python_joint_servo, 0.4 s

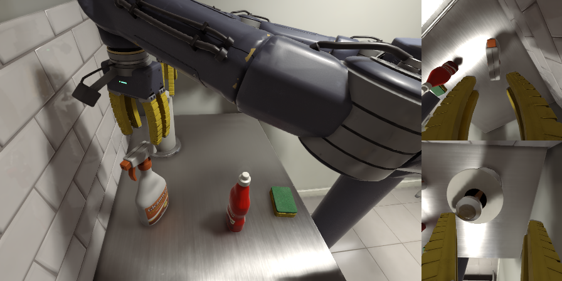R joints 95 28 -79 65 136 -131 85, 730 -238 1163, 0 0 -100, 0 -100 0, 110. L joints 104 9 -91 48 -125 125 -121, 747 84 1209, -1 0 -100, 89 -45 0, 52. Camera 641 435 1486, -8 -76 -65, -100 6 5
right.servo_j([1.664, 0.481, -1.382, 1.129, 2.377, -2.286, 1.484])
right.gripper.move(0.110)
left.servo_j([1.813, 0.158, -1.580, 0.841, -2.173, 2.186, -2.106])
left.gripper.move(0.052)

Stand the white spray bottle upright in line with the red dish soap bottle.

right.servo_j([1.663, 0.481, -1.382, 1.127, 2.377, -2.286, 1.483])
left.servo_j([1.818, 0.128, -1.608, 0.731, -2.169, 2.180, -2.186])
left.gripper.move(0.064)
